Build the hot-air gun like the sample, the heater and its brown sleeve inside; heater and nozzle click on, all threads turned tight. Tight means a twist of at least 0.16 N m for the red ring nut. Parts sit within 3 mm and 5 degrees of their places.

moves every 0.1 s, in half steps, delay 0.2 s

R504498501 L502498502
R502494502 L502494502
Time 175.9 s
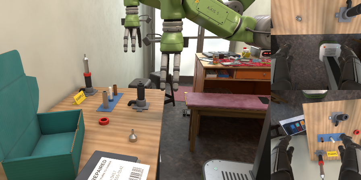C521 R498530479500600500477500403126t518426647i518574647m482574647r482426647e574482487 L529544393500600500523500597126t518574647i518426647m482426647r482574647e601509398

R502484502e498484500 L502484502e498486500
R504468501e498470500 L504468501e498472500
R504454501e498460500 L504454501e496460501
R504450501e496454501 L504448499e498458500
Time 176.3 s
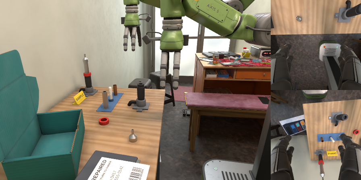C521 R498526479500600500477500403126t518426647i518574647m482574647r482426647e574478487 L529541393500600500523500597126t518574647i518426647m482426647r482574647e601506398

R504452501e496452501 L502450502e496458501
R504454501e498454500 L502454502e496458501
R502454502e498456500 L502454502e496458501
R502456502e498456500 L502454502e498458500
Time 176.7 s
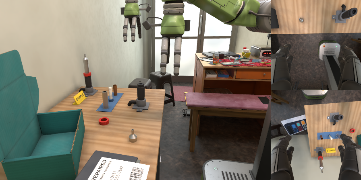C521 R498515479500600500477500403126t518426647i518574647m482574647r482426647e574468487 L529530393500600500523500597126t518574647i518426647m482426647r482574647e601496398

R504454499e498454500 L502454502e498458500
R504452501e498454500 L504452501e498458500
R504454501e498456500 L504454499e498458500
R504464501e498462500 L504462501e496462501
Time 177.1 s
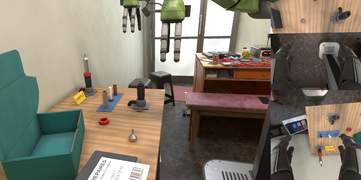C521 R498505479500600500477500403126t518426647i518574647m482574647r482426647e574458487 L529520393500600500523500597126t518574647i518426647m482426647r482574647e601486398

R504480501e498474500 L502478502e496476501
R502492502
hold
hold
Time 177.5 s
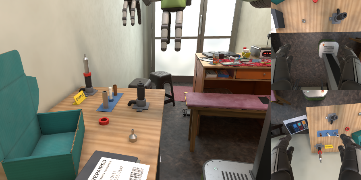C521 R498501479500600500477500403126t518426647i518574647m482574647r482426647e574453487 L529515393500600500523500597126t518574647i518426647m482426647r482574647e601480398

hold
hold
R515512516500504500500t500504500i500496500m500496500r500504500
R523528533500510500500t500510500i500490500m500490500r500510500
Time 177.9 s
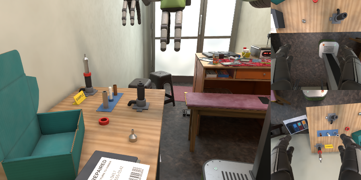C521 R498501479500600500477500403126t518426647i518574647m482574647r482426647e574453487 L529515393500600500523500597126t518574647i518426647m482426647r482574647e601480398

R532546548500514500500t500512500i500488500m500488500r500511500
R535558555500516500500t500510500i500489500m500489500r500511500
R537568557500518500500t500507500i500489500m500489500r500511500
R534574553500516502500t500505500i500489500m500489500r500511500
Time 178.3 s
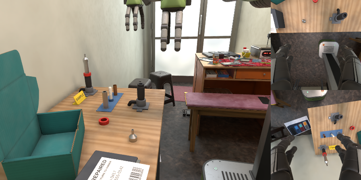C521 R504510488500600500468500405107t518439647i518561647m482561647r482438647e579462492 L529515393500600500523500597126t518574647i518426647m482426647r482574647e601480398

R532580548500514500500t500505500i500489500m500489500r500511500
R528584540500514500500t500506500i500489500m500489500r500511500
R523586535500512500500t500507500i500489500m500489500r500511500
R520586527500508500500t500508500i500489500m500489500r500511500
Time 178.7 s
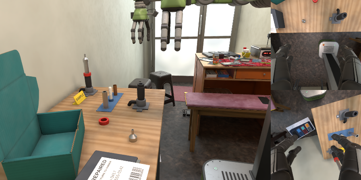C521 R510528499500600500457500410087t518445647i518548647m482548647r482451647e587476497 L529515393500600500523500597126t518574647i518426647m482426647r482574647e601480398

R515580520500506500500t500509500i500489500m500489500r500511500
R510572513t500509500i500488500m500488500r500512500e509524505
R505554507500502502500t500509500i500489500m500489500r500511500e504514501
R505538503t500509500i500494500m500494500r500506500e502512500
